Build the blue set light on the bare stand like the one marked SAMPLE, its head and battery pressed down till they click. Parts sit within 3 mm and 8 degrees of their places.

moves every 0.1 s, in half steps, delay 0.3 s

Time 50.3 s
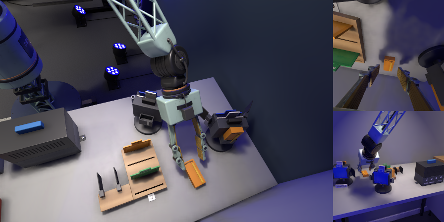C560 R534661295530573438590500544070e433515381

R506532488
R505526491
R503514495
hold
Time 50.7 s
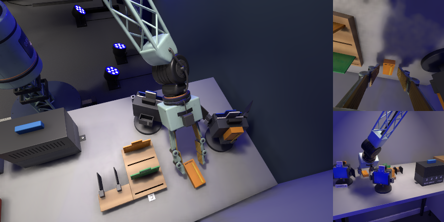C560 R535668292530573438590500544070e435520379

hold
R499500502500500500460
R500500500500500500460
R500500500500500500460
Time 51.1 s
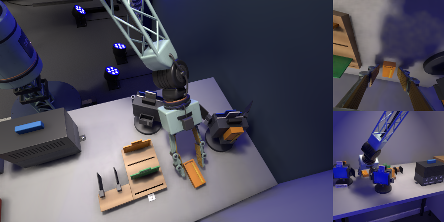C560 R535670291530573438590500544070e437523378

R500500500500500500460
R500500500500500500460
R500500500500500500490
R500498500500500500490
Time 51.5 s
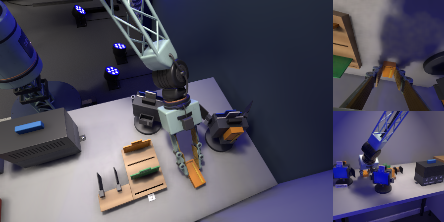C560 R535670292530573438590500544043e437523378

R500486500500500500490
R500472500
R499462502
R500466500
R500480500
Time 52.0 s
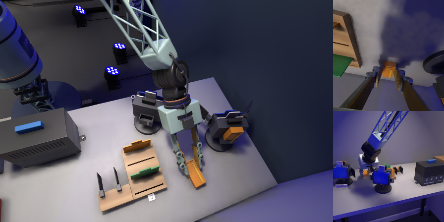C560 R535669291530573438590500544043e436522378

hold
hold
hold
hold
